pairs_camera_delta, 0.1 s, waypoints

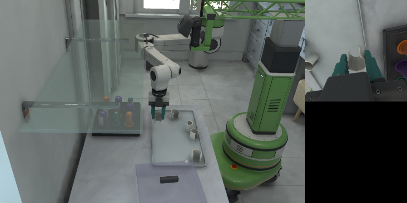R 26 70 1436, -3 85 52, -100 -2 -1, 36. Base. Camera 929, 3 -85 -53

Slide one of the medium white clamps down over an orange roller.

position x=-45 y=-31 z=+15 rotation rx=+0.2 ry=-0.5 rz=-0.1 grip=-9 | base forward=+0 left=+0 turn_left=+0.0
